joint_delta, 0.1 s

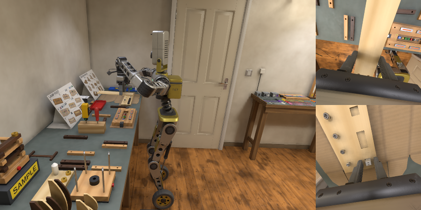R joints 69 74 -91 42 -78 71 -119, 362 -671 36, 0 0 -100, 100 -7 0, 29. L joints 113 64 -79 116 114 -113 49, 340 270 341, 0 1 -100, -15 -99 -1, 57. Torso joints 466. Base. Camera 228 1566 742, -10 -93 -35, -99 9 5

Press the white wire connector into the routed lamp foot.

R498499500500501498500500 L500500500500500500500490 B500500500
